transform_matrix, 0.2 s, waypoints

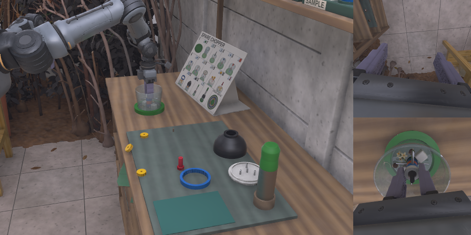R 486 -544 72, 0 0 -100, -94 -34 0, 28. L 666 -11 140, 0 0 -100, 0 100 0, 94. Base. Camera -1030 -706 716, 89 2 -45, 3 -100 0
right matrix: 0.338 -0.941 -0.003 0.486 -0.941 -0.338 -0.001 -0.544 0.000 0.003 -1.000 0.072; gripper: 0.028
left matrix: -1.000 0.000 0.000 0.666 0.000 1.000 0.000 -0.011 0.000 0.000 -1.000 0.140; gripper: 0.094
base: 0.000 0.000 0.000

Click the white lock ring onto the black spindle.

right matrix: 0.347 -0.938 -0.001 0.486 -0.938 -0.347 0.001 -0.544 -0.001 0.001 -1.000 0.072; gripper: 0.038
